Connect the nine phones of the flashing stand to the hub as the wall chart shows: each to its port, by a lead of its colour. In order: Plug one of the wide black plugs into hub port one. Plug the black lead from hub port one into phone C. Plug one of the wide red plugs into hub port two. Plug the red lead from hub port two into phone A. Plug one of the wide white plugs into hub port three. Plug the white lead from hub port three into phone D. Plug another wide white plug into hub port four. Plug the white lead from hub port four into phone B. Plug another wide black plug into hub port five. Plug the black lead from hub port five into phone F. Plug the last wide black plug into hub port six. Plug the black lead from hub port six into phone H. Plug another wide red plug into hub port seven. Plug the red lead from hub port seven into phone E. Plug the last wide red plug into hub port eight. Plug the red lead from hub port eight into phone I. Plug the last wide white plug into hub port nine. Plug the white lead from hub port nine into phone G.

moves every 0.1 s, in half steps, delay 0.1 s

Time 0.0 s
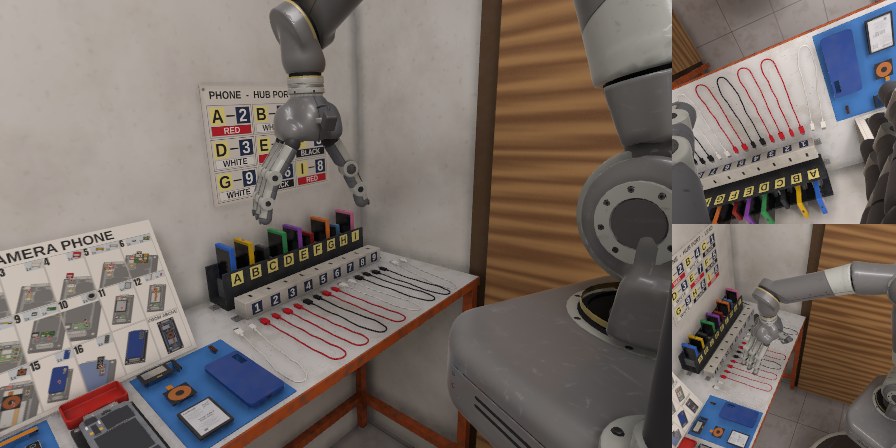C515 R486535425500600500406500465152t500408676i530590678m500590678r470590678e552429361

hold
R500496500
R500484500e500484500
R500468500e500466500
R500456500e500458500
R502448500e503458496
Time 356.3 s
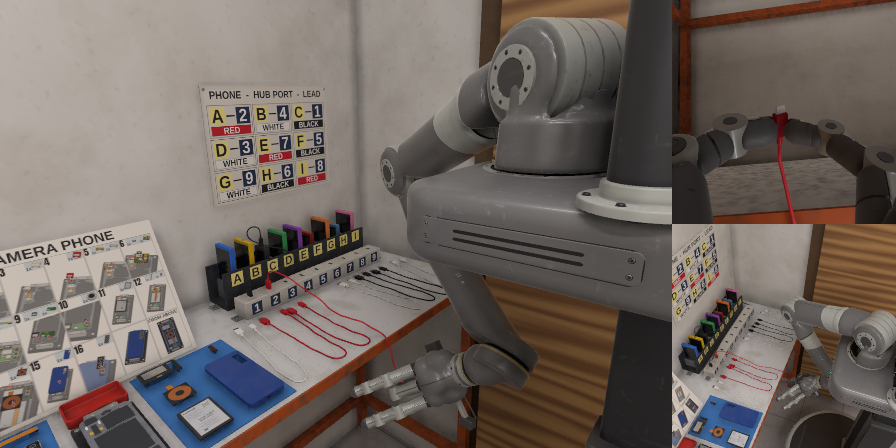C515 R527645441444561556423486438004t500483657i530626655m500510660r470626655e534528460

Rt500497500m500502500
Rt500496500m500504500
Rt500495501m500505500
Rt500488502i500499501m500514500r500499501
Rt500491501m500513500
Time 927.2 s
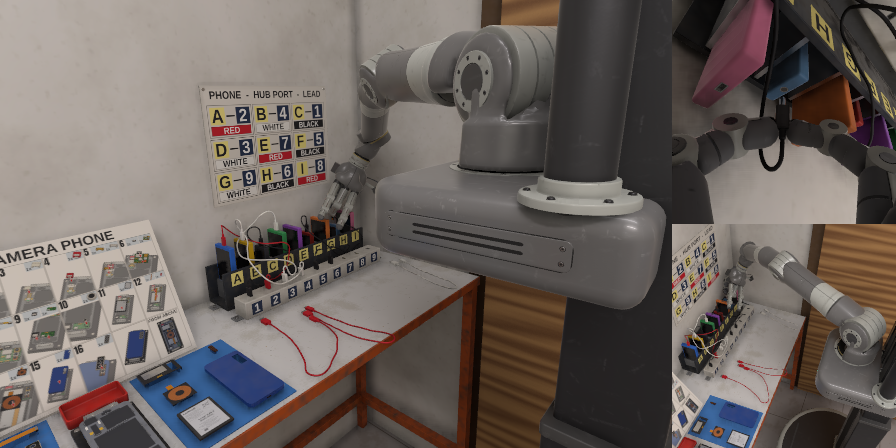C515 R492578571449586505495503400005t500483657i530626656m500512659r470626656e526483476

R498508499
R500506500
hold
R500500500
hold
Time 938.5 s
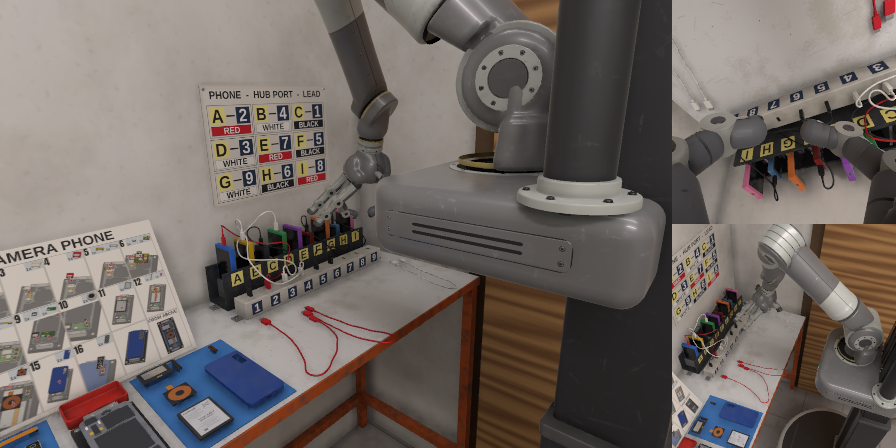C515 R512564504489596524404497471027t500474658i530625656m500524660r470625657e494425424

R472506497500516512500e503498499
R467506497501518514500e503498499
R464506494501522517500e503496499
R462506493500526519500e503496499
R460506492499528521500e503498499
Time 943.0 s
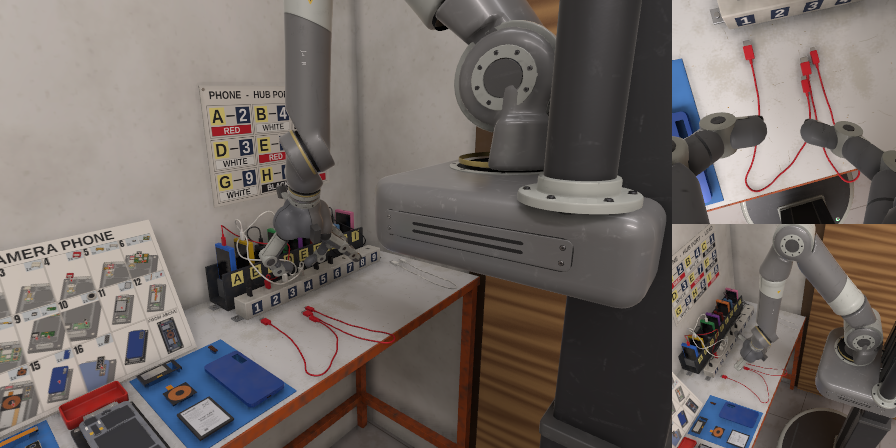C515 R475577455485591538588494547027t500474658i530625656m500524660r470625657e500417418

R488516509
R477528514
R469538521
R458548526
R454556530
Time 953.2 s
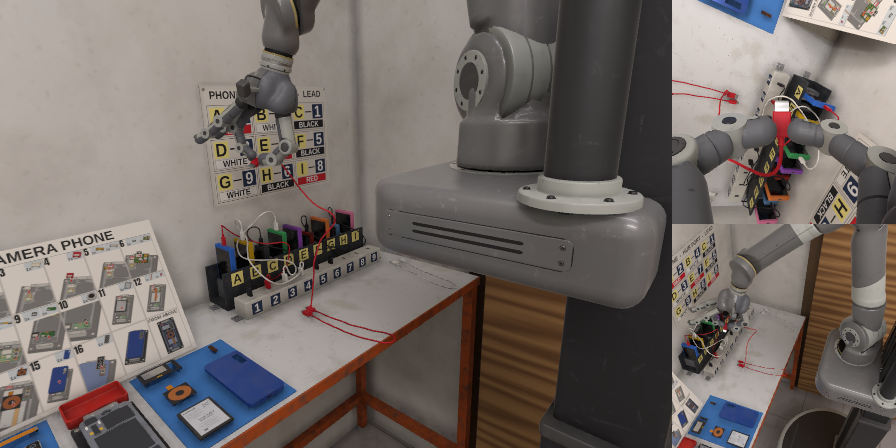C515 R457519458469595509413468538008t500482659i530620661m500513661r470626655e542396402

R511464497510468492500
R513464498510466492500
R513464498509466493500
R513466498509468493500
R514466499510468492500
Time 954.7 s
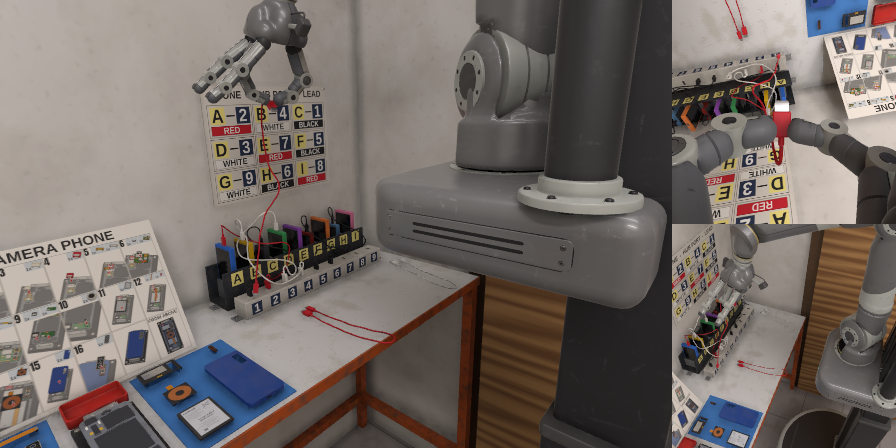C515 R467493457481597511416490446008t500482659i530620661m500513661r470626655e546394383

R502500501498500499500
R500500500
hold
R500500500
hold
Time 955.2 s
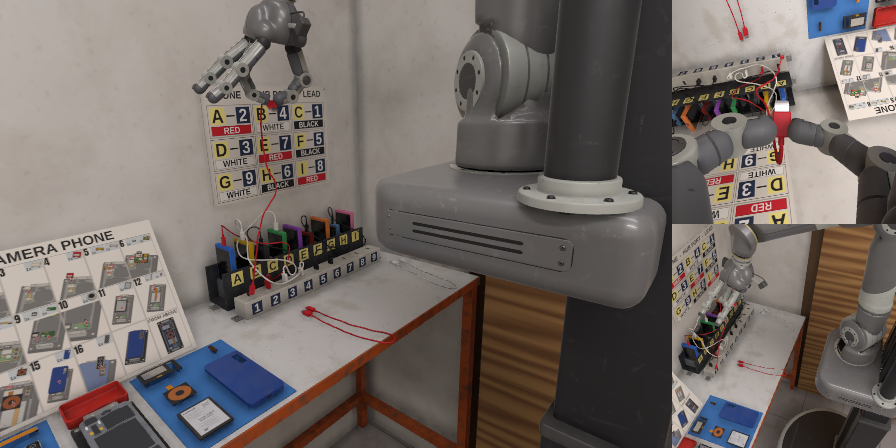C515 R467493457481598511417490446008t500482659i530620661m500513661r470626655e546394384

R504492500504490498500
R506484501507476492500
R506480501507472492500
R504480500507474492500
R504486500506480494500
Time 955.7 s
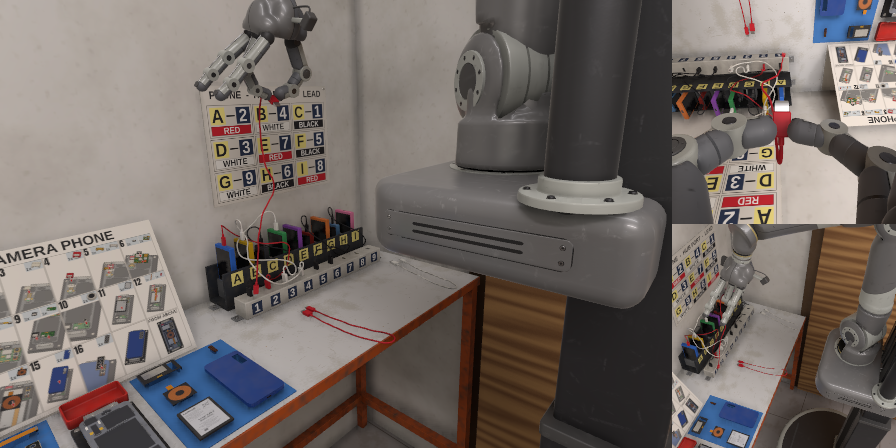C515 R468490457483598512425495434008t500482659i530620661m500513661r470626655e546394382

R503492499503488495500
R502496501501494498500
hold
hold
hold
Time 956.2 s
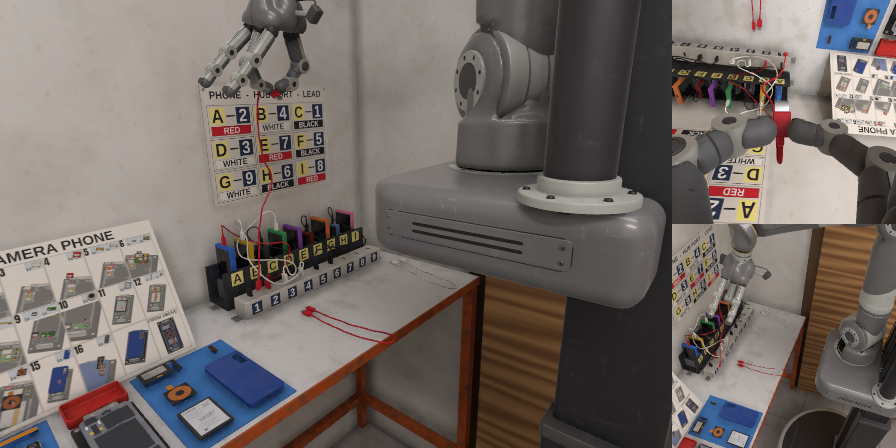C515 R469488458485598513433500426008t500482659i530620661m500513661r470626655e547394381

hold
hold
hold
hold
hold
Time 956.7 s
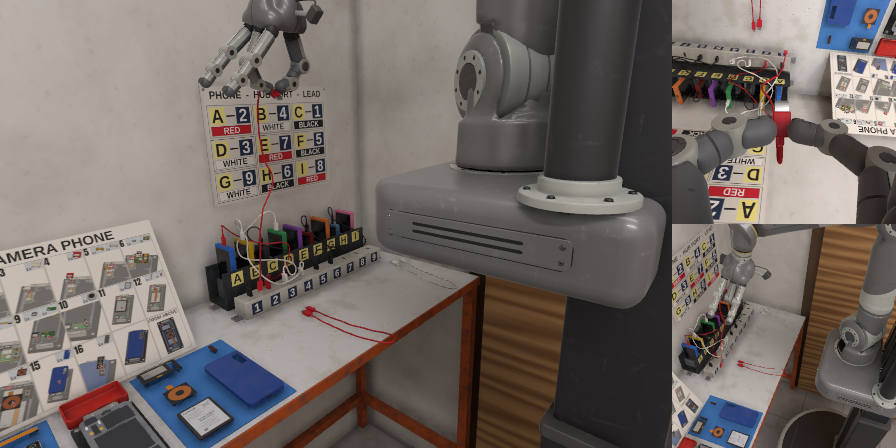C515 R469488458485598513433500426008t500482659i530620661m500513661r470626655e547394381

hold
hold
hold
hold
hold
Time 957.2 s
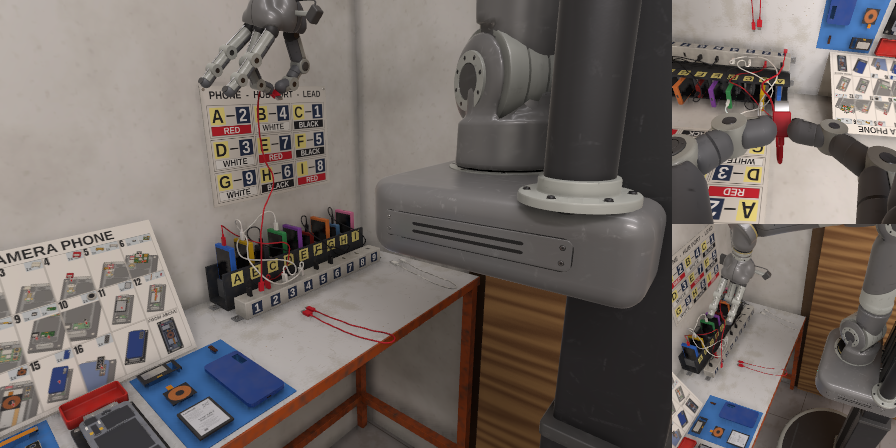C515 R469488458485598513433500426008t500482659i530620661m500513661r470626655e547394381

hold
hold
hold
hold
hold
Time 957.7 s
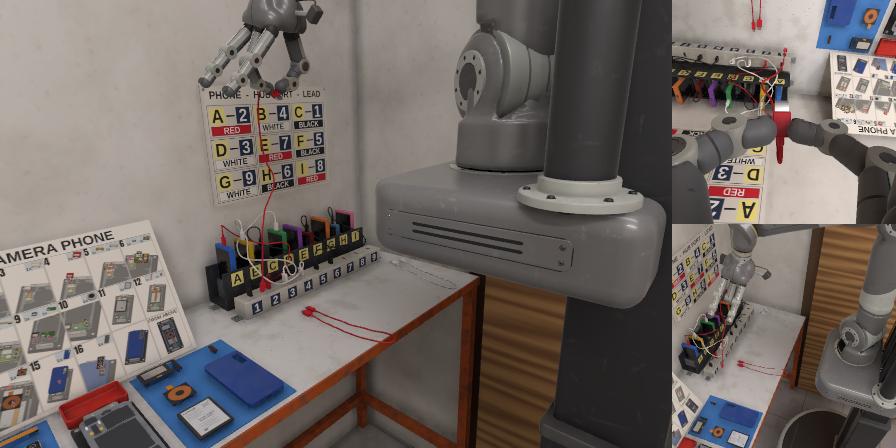C515 R469488458485598513433500426008t500482659i530620661m500513661r470626655e547394381

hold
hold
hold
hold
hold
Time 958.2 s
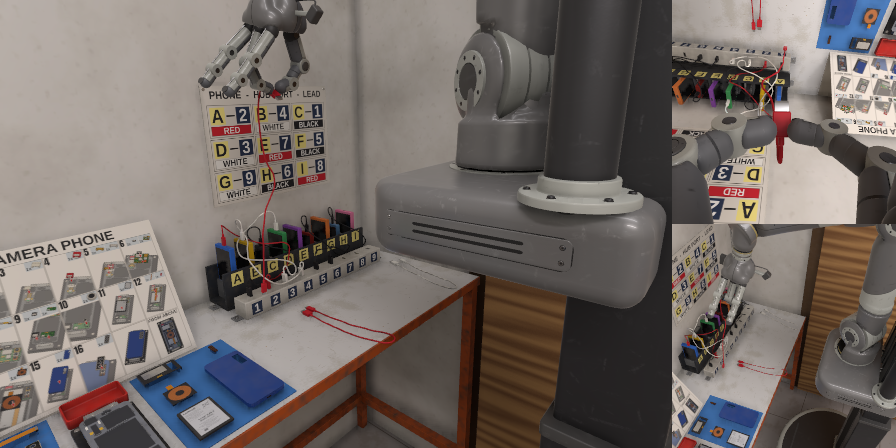C515 R469488458485598513433500426008t500482659i530620661m500513661r470626655e547394381

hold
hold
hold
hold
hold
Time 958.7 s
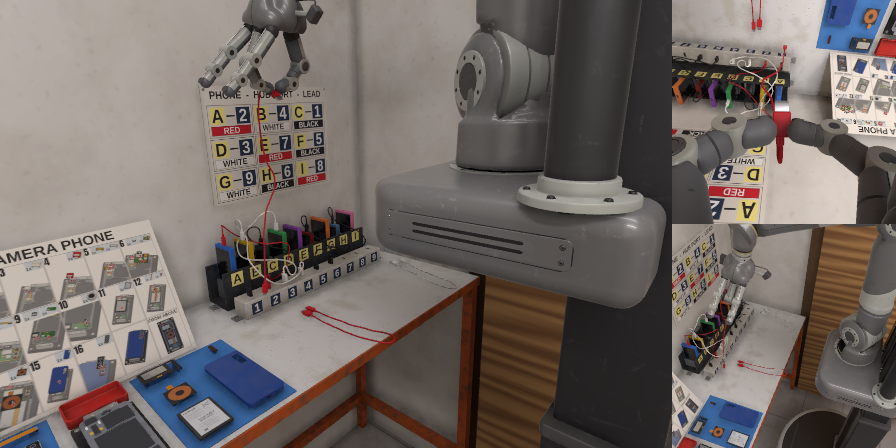C515 R469488458485598513433500426008t500482659i530620661m500513661r470626655e547394381

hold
R502500501
R504500505500502500500
R508500510
R512500512500504500500
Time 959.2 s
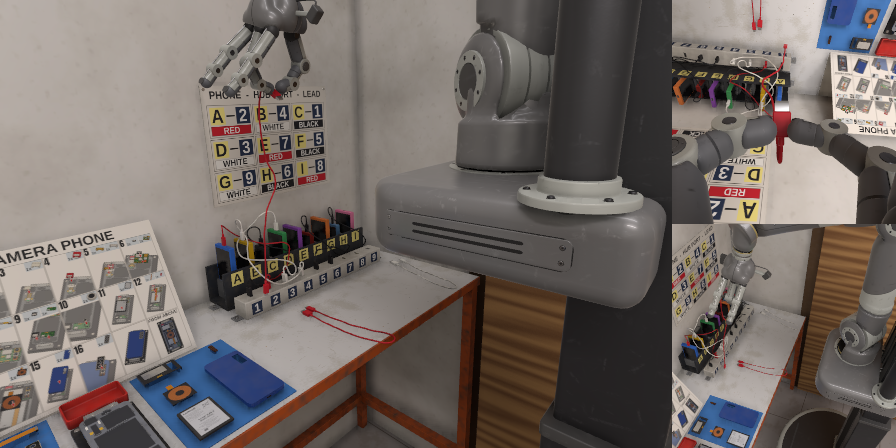C515 R469488458485598513432500427008t500482659i530620661m500513661r470626655e547394382

R516502516502506501500
R518502520502506501500
R521502524502508501500
R525502529502510501500
R529504534502510501500
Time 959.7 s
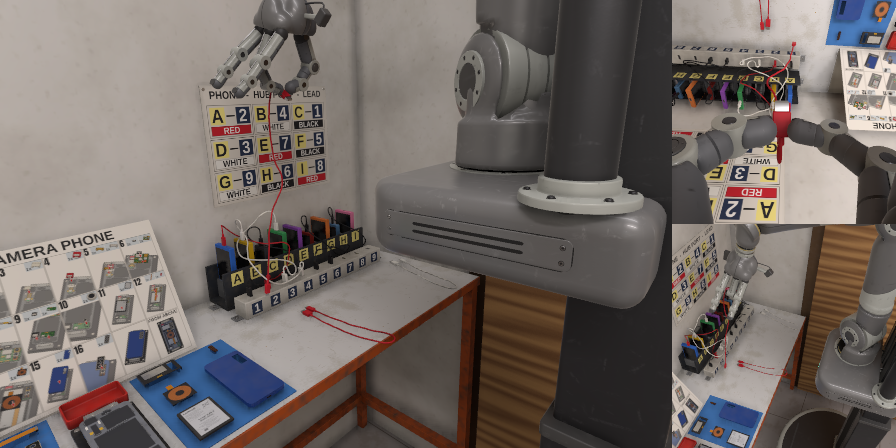C515 R474489463485598515428500430008t500482659i530620661m500513661r470626655e547394382

R531504537502512501500
R532504540502514501500
R533506546503514499500
R536506549504514500500
R537508555503514502500
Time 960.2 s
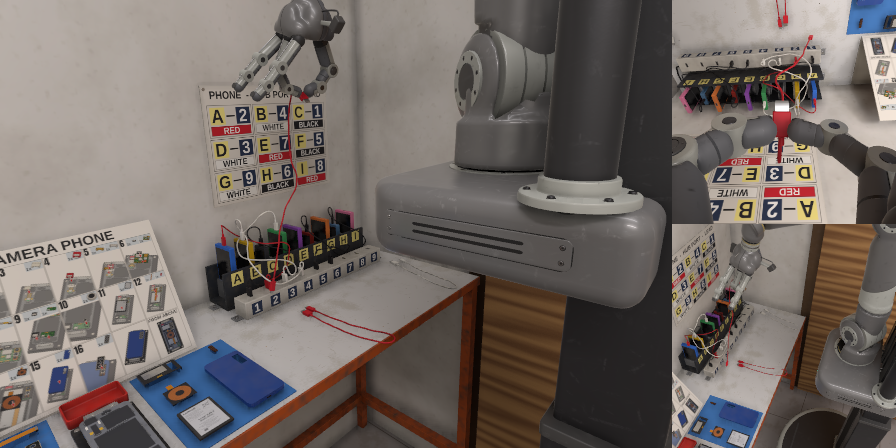C515 R482490474487597518420500440008t500482659i530620661m500513661r470626655e547394385

R537508555503514502500
R534508556503514502500
R530508551503512502500
R528508547503512502500
R524508545504510500500
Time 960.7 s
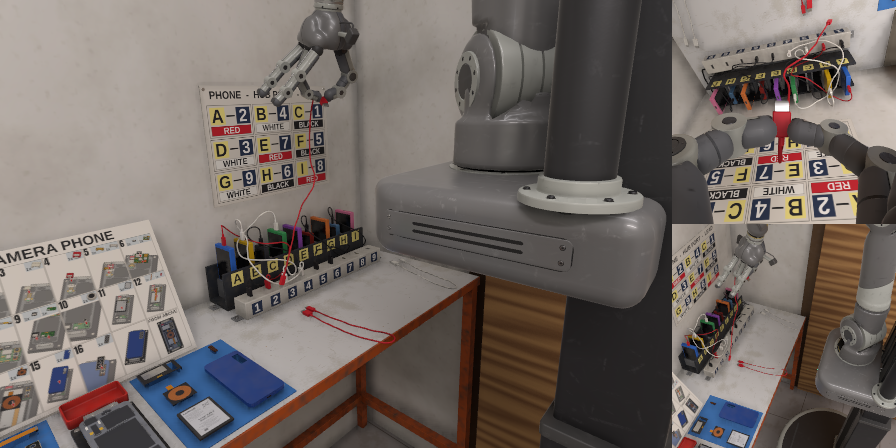C515 R492492489487597522413500450008t500482659i530620661m500513661r470626655e547394392

R520508540504508500500
R516506535502508501500
R514506532502506501500
R510506527503504502500
R508506521503504502500
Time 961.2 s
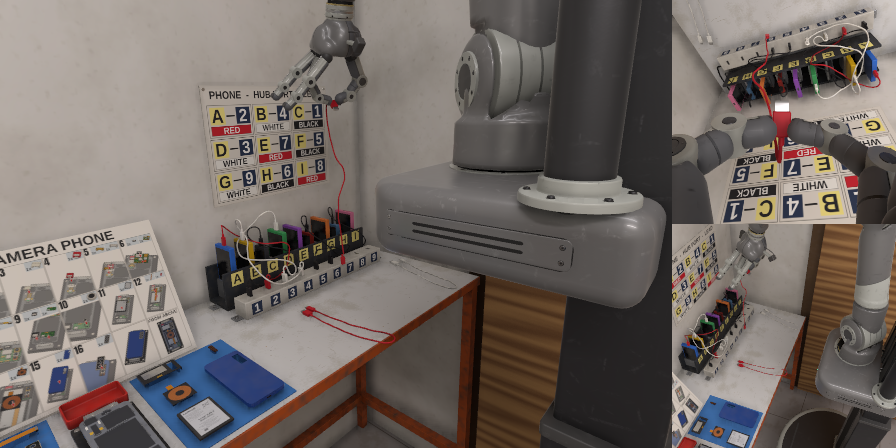C515 R497494500488596525409500458008t500482659i530620661m500513661r470626655e547396400

R506502517503504499500
R505502515e507502516
R503502511502502501500
R503502507
R500500500
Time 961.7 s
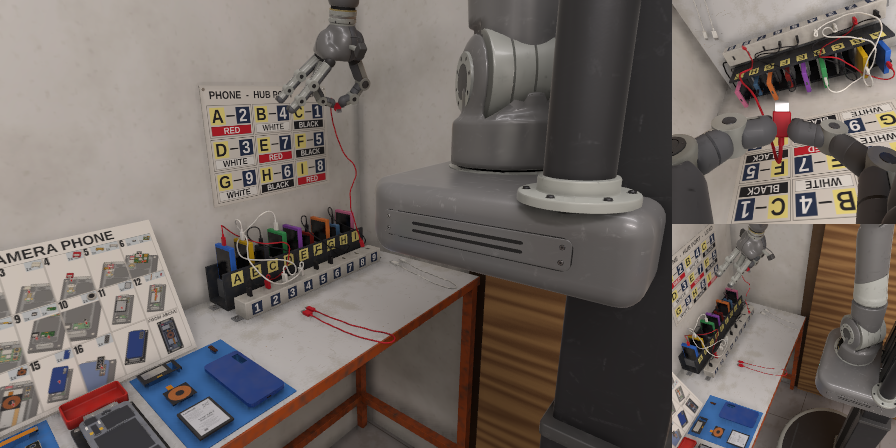C515 R499496505489596527408500461008t500482659i530620661m500513661r470626655e548396403

hold
hold
hold
hold
hold
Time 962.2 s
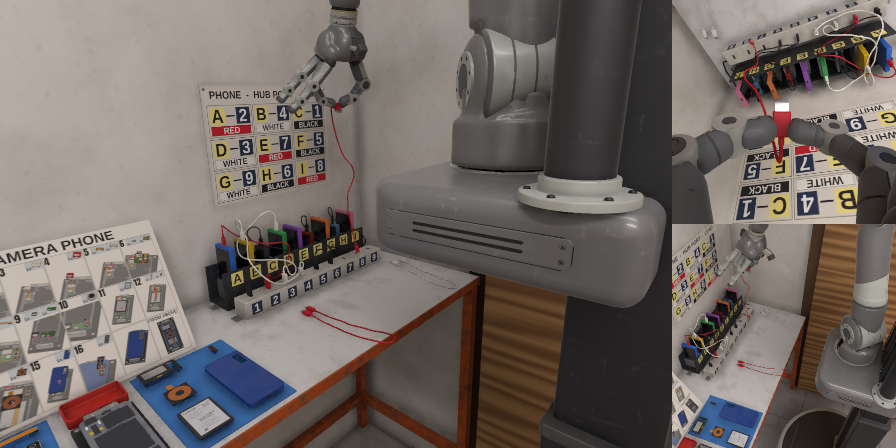C515 R499496506488595528408500461008t500482659i530620661m500513661r470626655e548396403

hold
hold
hold
hold
hold
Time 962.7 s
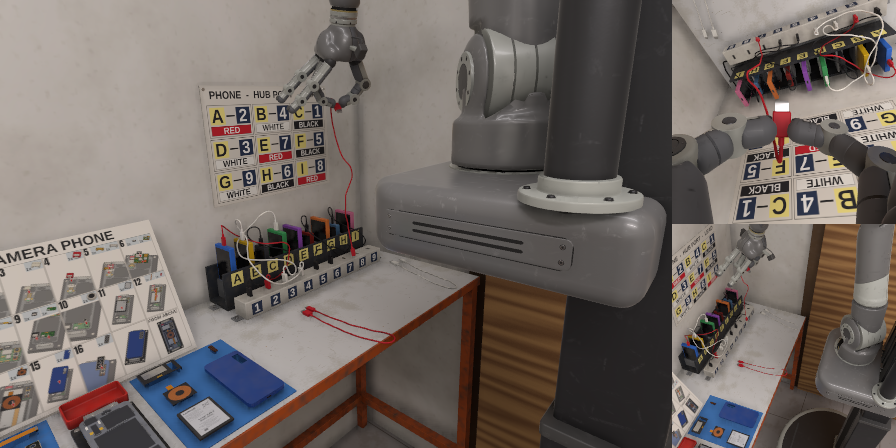C515 R499496505488595528408500461008t500482659i530620661m500513661r470626655e548396403

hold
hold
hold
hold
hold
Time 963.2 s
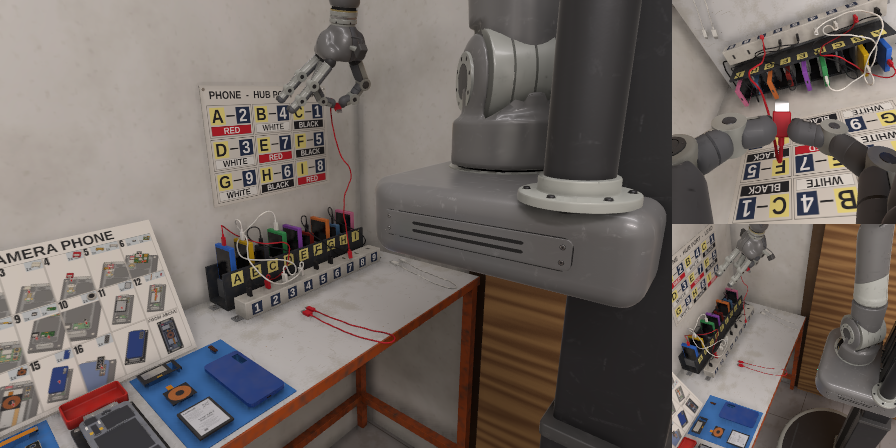C515 R499496505488595528408500461008t500482659i530620661m500513661r470626655e548396403

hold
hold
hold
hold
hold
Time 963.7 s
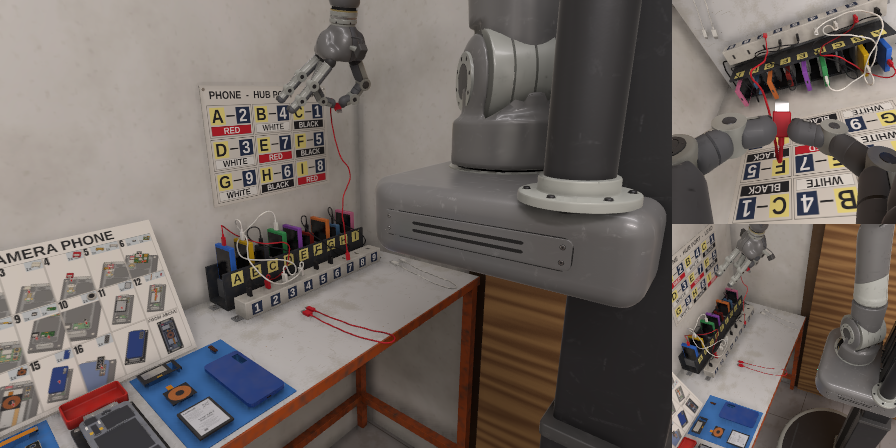C515 R499496505488595528408500461008t500482659i530620661m500513661r470626655e548396403

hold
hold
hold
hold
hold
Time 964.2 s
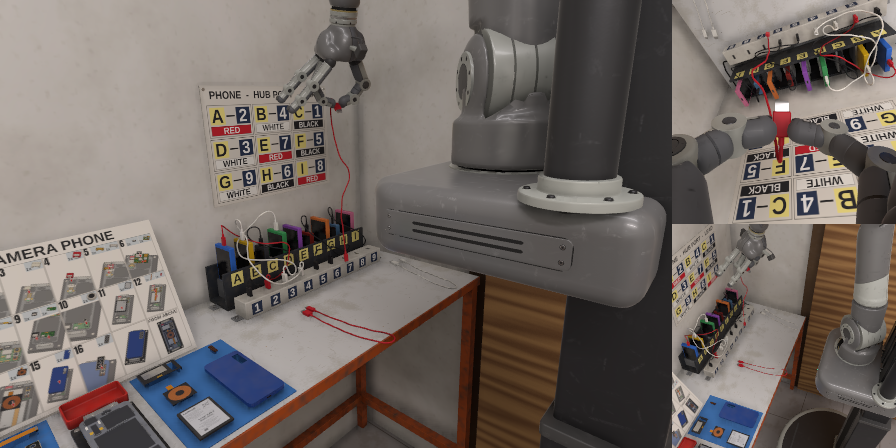C515 R499496505488595528408500461008t500482659i530620661m500513661r470626655e548396403

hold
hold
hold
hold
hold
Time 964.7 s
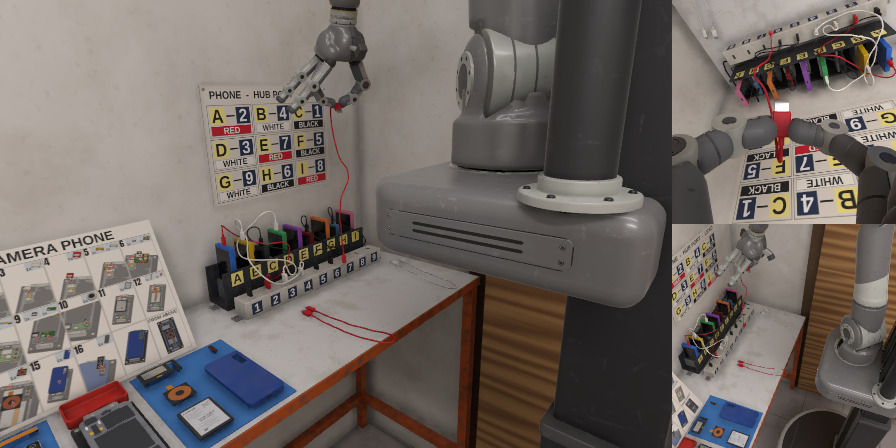C515 R499496505488595528408500461008t500482659i530620661m500513661r470626655e548396403

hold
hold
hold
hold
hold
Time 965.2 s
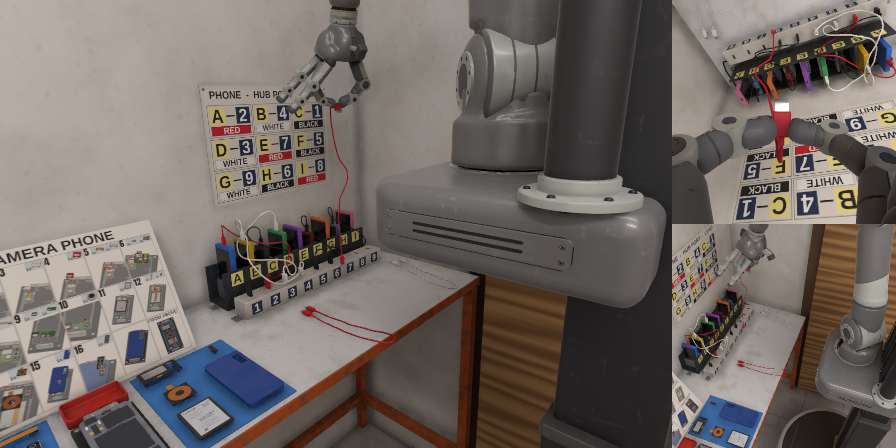C515 R499496505488595528408500461008t500482659i530620661m500513661r470626655e548396403

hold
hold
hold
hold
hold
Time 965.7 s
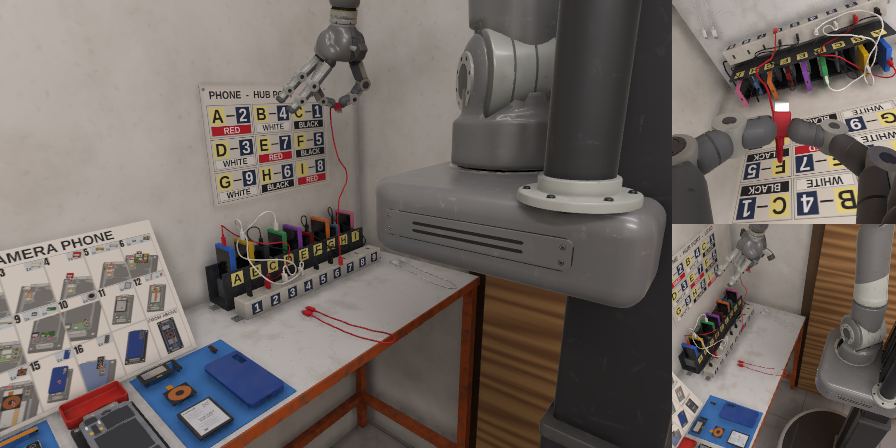C515 R499496505488595528408500461008t500482659i530620661m500513661r470626655e548396403

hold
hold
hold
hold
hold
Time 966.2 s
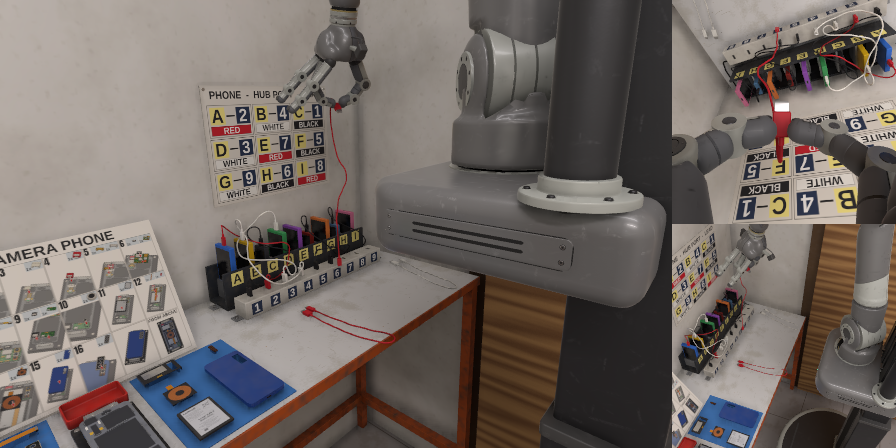C515 R499496505488595528408500461008t500482659i530620661m500513661r470626655e548396403

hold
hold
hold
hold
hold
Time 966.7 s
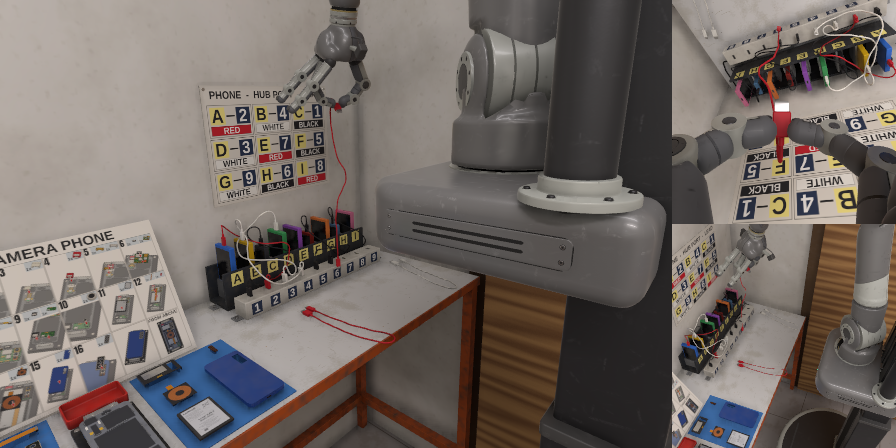C515 R499496505488595528408500461008t500482659i530620661m500513661r470626655e548396403

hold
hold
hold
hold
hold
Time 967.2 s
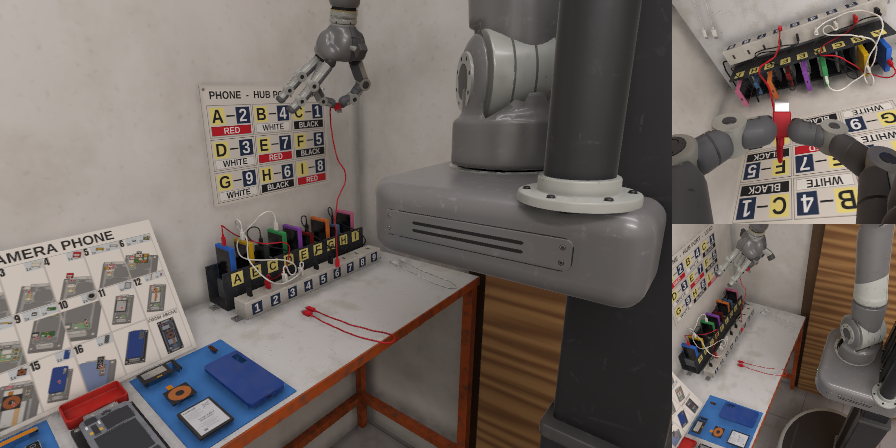C515 R499496505488595528408500461008t500482659i530620661m500513661r470626655e548396403

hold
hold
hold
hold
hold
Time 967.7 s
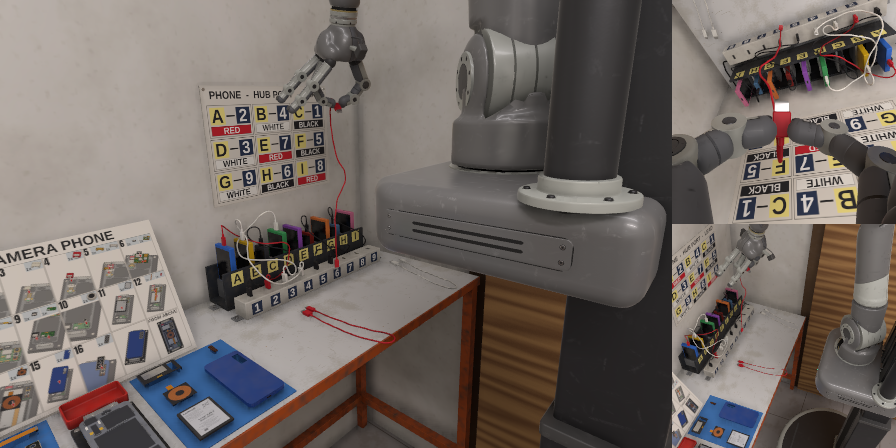C515 R499496505488595528408500461008t500482659i530620661m500513661r470626655e548396403

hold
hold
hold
R501504498
R503510495
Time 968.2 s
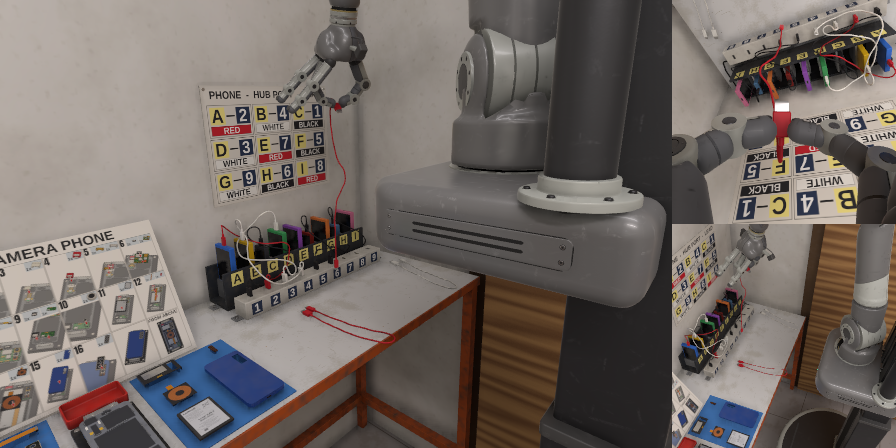C515 R499496505488595528408500461008t500482659i530620661m500513661r470626655e548396403

R508516491
R511522486498502499500
R513528482
R513532482
R516536481
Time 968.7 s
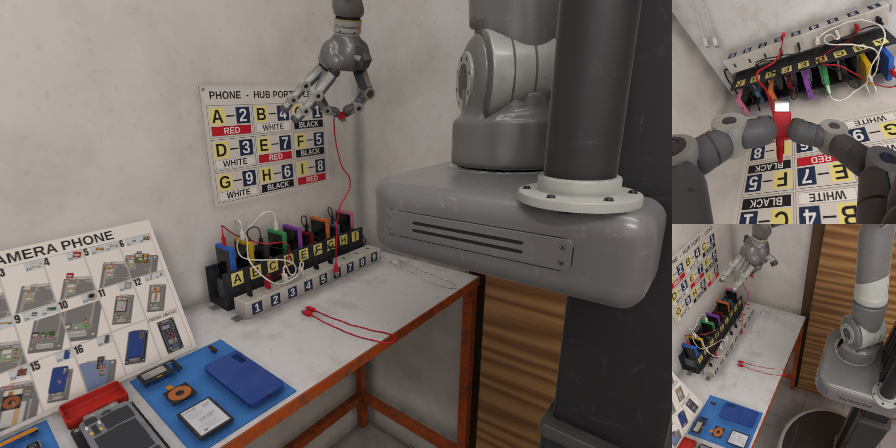C515 R502502502489596527408500461008t500482659i530620661m500513661r470626655e548396402

R517540480500502500500
R516544481
R516550484498502499500
R519556484496504500500
R519560484496504500500
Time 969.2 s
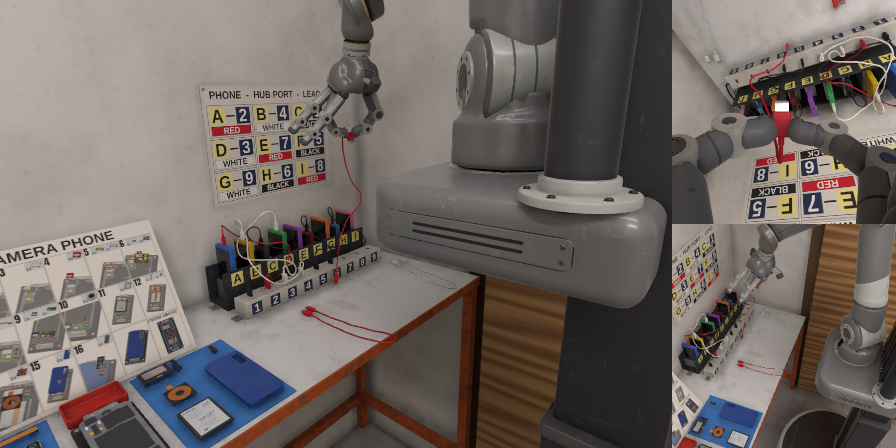C515 R506515497490596526407500463008t500482659i530620661m500513661r470626655e549396402

R521560485497502498500
R522562483497504498500
R527566481496506500500
R532568477494506499500
R540570475494508499500
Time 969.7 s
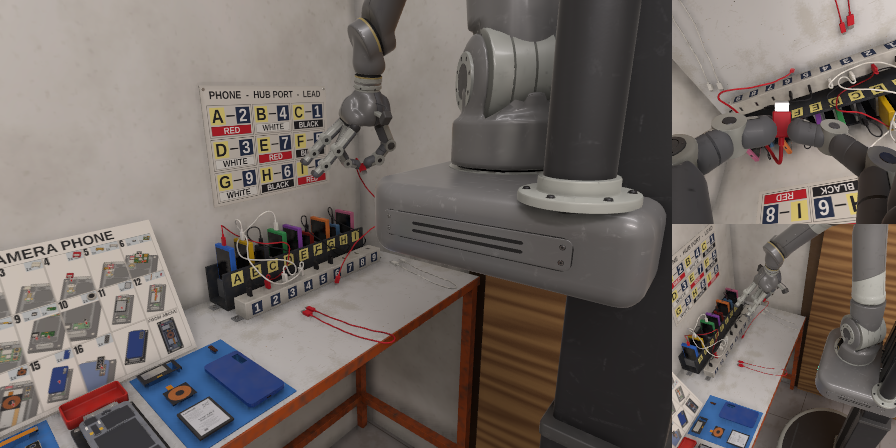C515 R513533492492597522405499467008t500482659i530620661m500513661r470626655e549398410

R545572471492508498500
R548574471493508496500
R547574472495510497500
R547574472494512499500
R549574473494512499500
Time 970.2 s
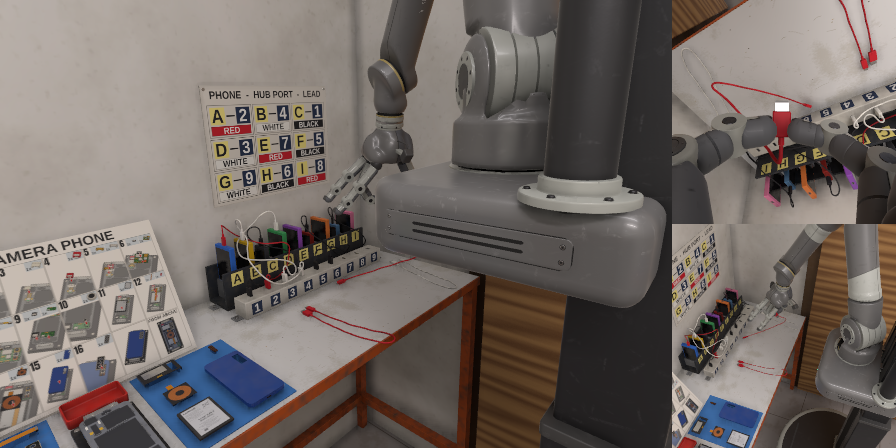C515 R526553484495599516403500476008t500482659i530620661m500513661r470626655e550402422

R549574476494512499500
R548576478497512498500
R549574480497512498500
R549574480497514498500
R548574482501514498500
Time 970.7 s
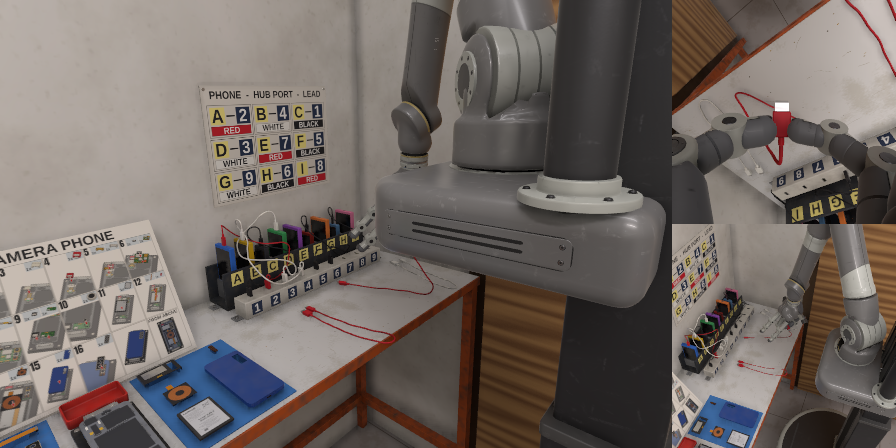C515 R540575478498599511401500488008t500482659i530620661m500513661r470626655e549411438

R544576482504512500500
R535578484510510499500
R533580487514510499500
R530576490519508500500
R528572491521504501500
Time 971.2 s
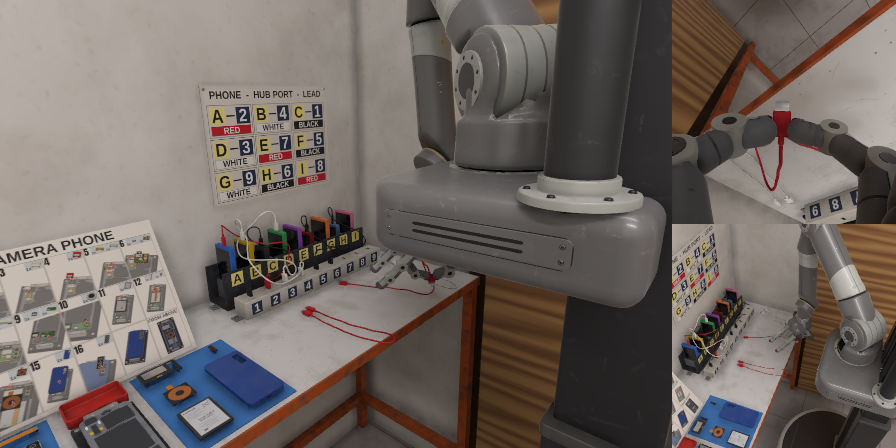C515 R550597474499598519400500499008t500482659i530620661m500513661r470626655e542428456

R523562493521496503500
R516552493521488508500e527582549
R510540495520480510500e548572541
R506530494519474511500
R503526495518470513500
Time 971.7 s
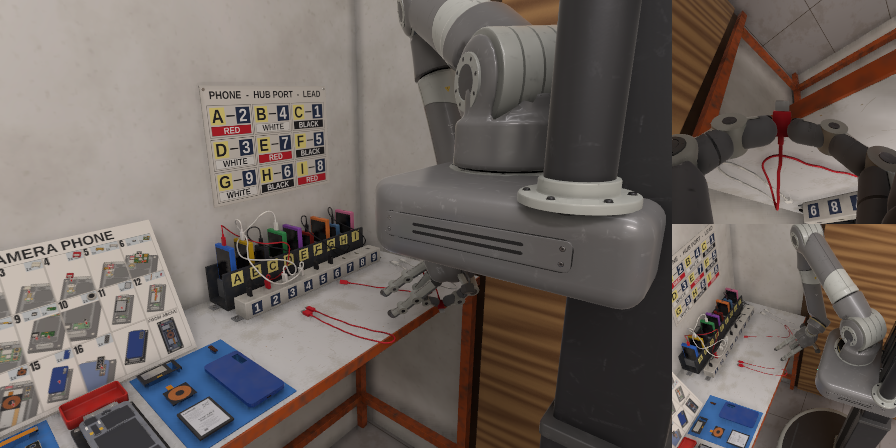C515 R555612472490593536401494489008t500482659i530620661m500513661r470626655e544451470

R502524497521470512500
R504524498521472512500
R502526497522472511500
R502526497523472512500
R504526498523472512500
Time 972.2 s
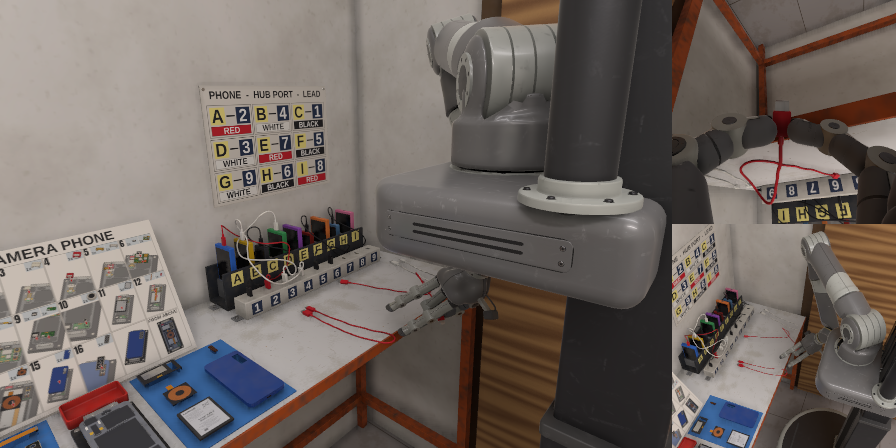C515 R555619471469583547409489460008t500482659i530620661m500513661r470626655e560469477

R505526499524474510500
R504526498525476508500
R504530498525478508500
R503534499524480507500
R500542500517484506500
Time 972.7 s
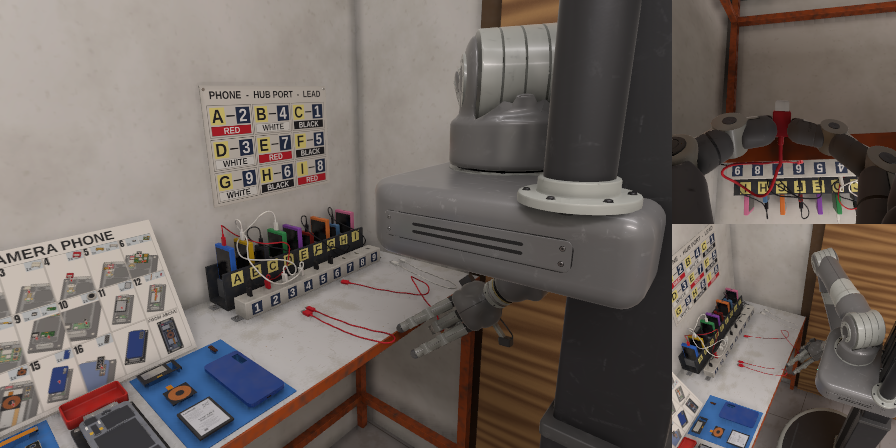C515 R556627471451568554422494437008t500482659i530620661m500513661r470626655e575490477

R497548501513488505500
R497530501508494502500
R500510500
hold
hold
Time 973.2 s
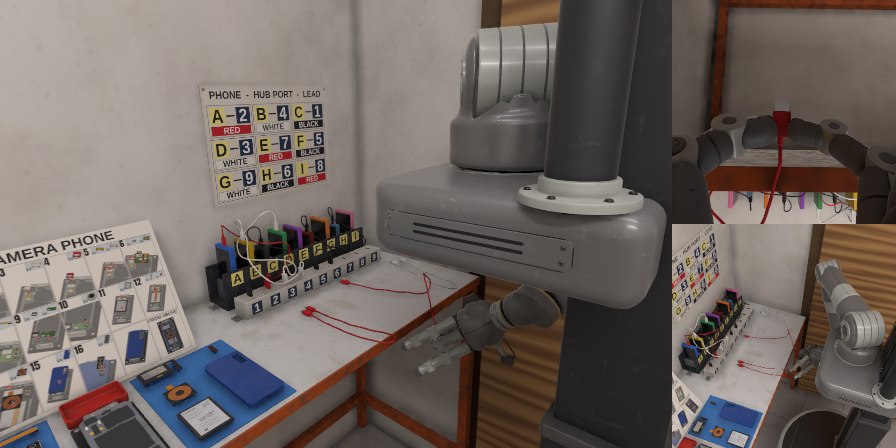C515 R555634471445562556427497431008t500482659i530620661m500513661r470626655e581503474

hold
hold
R502498501
hold
hold
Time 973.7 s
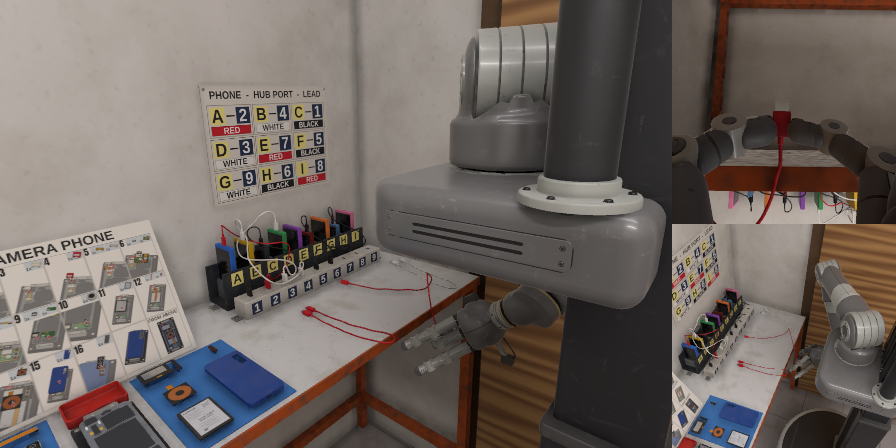C515 R556634471445562556427497432008t500482659i530620661m500513661r470626655e580503474

hold
hold
R498534503
R494568506
R491578507
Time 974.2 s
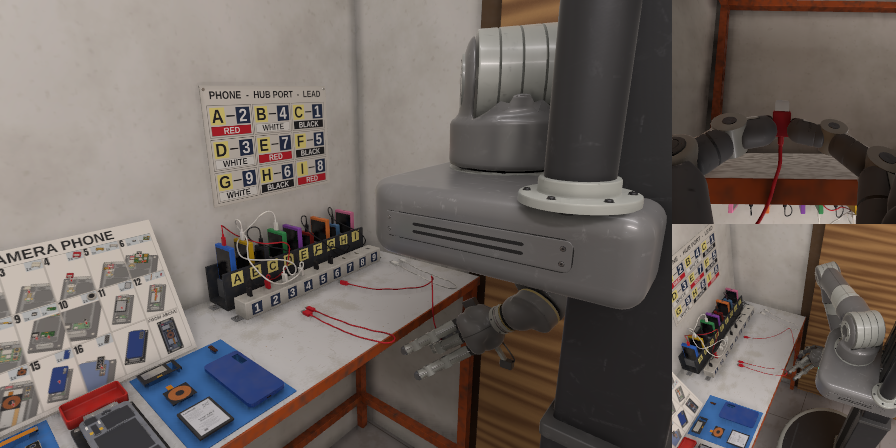C515 R555639472445562556427497431008t500482659i530620661m500513661r470626655e580506474

R494574506500500500500
R495568504
R495558504
R497540505
R499524502
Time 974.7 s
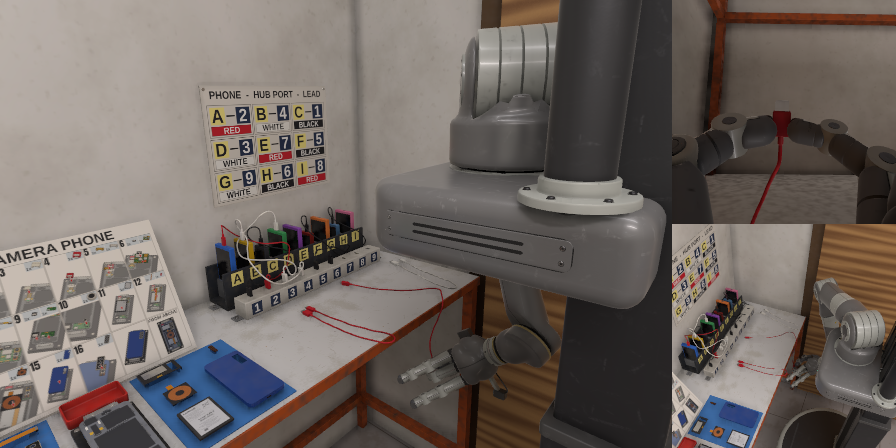C515 R554658473444561556428497431008t500482659i530620661m500513661r470626655e579523470

R500512500
hold
hold
hold
hold
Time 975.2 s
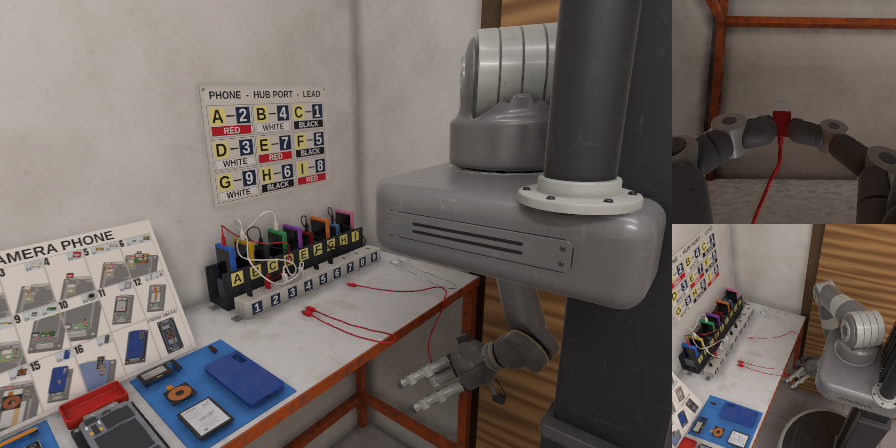C515 R554660473444561556427497431008t500482659i530620661m500513661r470626655e579526469

hold
R500510500e497510501
R500526500e498526499
R498536499e500536500
R500532500e502534501
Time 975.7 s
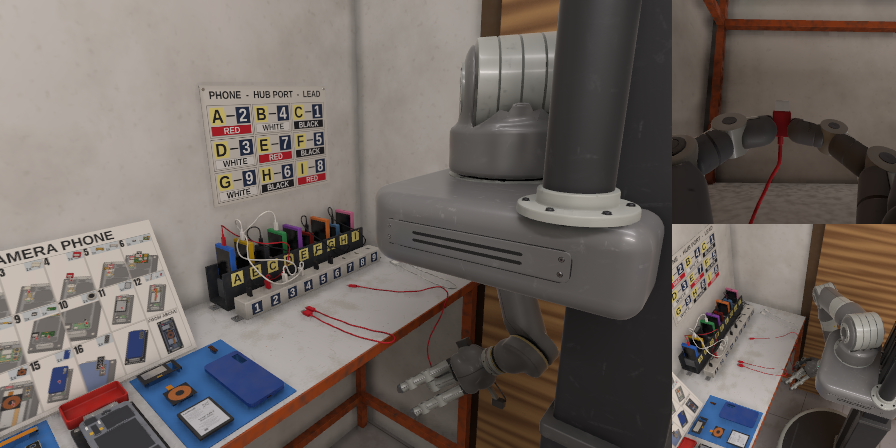C515 R553664473445562556427497431008t500482659i530620661m500513661r470626655e578529469

R500520500e502520501
hold
hold
hold
hold
